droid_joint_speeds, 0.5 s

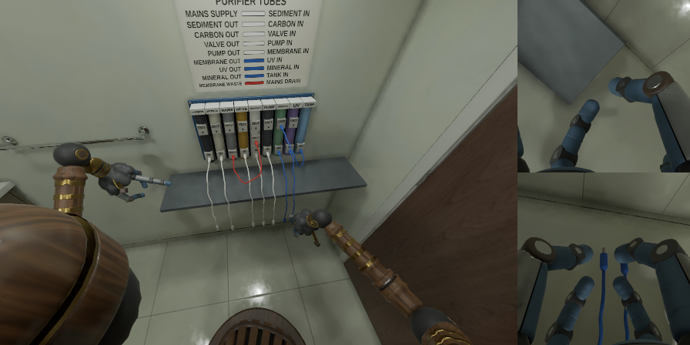R joints 54 37 -99 101 30 -68 -29, 660 -61 688, 36 25 -90, 11 94 31, 44, tips 0 -32 179, 31 0 179, 0 32 179, -32 0 179. L joints 99 44 -55 111 61 -112 6, 470 671 978, 33 -13 -94, -91 -32 -27, 24, tips 0 22 179, 146 0 158, 0 -22 179, -146 0 157. Torso joints 338. Base. Head 15 44. Camera 114 24 1586, 69 19 -70, 26 -97 0

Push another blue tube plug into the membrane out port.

[0.00, -0.03, 0.01, -0.05, 0.00, 0.04, 0.01, 0.78, 0.000, 0.000, 0.000, 0.000, 0.000, 0.000, 0.000, 0.000, 0.000, 0.000, 0.000, 0.000, 0.00, 0.00, 0.00, 0.00, 0.00, 0.00, 0.00, 0.88, 0.000, 0.000, 0.000, 0.000, 0.000, 0.000, 0.000, 0.000, 0.000, 0.000, 0.000, 0.000, 0.000, 0.000, 0.000, 0.000, 0.00, 0.00]
